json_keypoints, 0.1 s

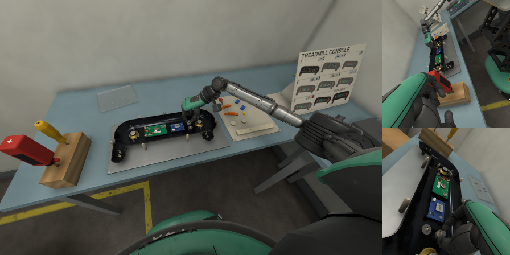R 529 -130 29, 2 6 -100, 27 96 7, 4, tips 15 33 124, 16 60 126, 6 44 68, -10 41 61, -22 40 54. L 342 460 223, -1 0 -100, -26 97 0, 16, tips 17 -25 107, 17 -68 108, 6 -43 74, -10 -41 66, -21 -39 59. Base. Head -15 47. Camera 117 -20 515, 59 -18 -79, -25 -97 2
{"right": {"points": [527.5, -137.9, 148.5, 526.3, -141.5, 28.0, 532.6, -118.9, 29.6], "thumb": [15.1, 33.3, 124.3], "index": [15.8, 59.5, 125.6], "middle": [6.2, 44.2, 67.6], "ring": [-9.5, 40.6, 60.6], "little": [-21.5, 40.3, 54.4]}, "left": {"points": [342.7, 460.0, 342.6, 337.2, 476.9, 222.6, 346.4, 442.5, 222.6], "thumb": [17.1, -25.2, 106.8], "index": [17.1, -68.4, 107.6], "middle": [6.2, -43.3, 73.7], "ring": [-9.7, -40.6, 66.3], "little": [-20.9, -38.7, 59.4]}, "base": [0.0, 0.0, 0.000], "head": [-0.258, 0.815]}

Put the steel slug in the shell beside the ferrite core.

{"right": {"points": [527.5, -137.9, 148.6, 525.7, -143.5, 27.9, 533.2, -116.9, 29.8], "thumb": [15.1, 30.3, 124.3], "index": [15.3, 63.6, 125.6], "middle": [6.2, 44.1, 67.4], "ring": [-9.6, 41.3, 59.9], "little": [-21.0, 40.1, 54.8]}, "left": {"points": [342.6, 459.9, 342.6, 337.2, 476.7, 222.6, 346.3, 442.6, 222.6], "thumb": [17.1, -25.3, 106.8], "index": [16.7, -68.4, 107.5], "middle": [6.2, -43.3, 73.9], "ring": [-9.8, -40.7, 66.4], "little": [-20.6, -38.6, 59.3]}}
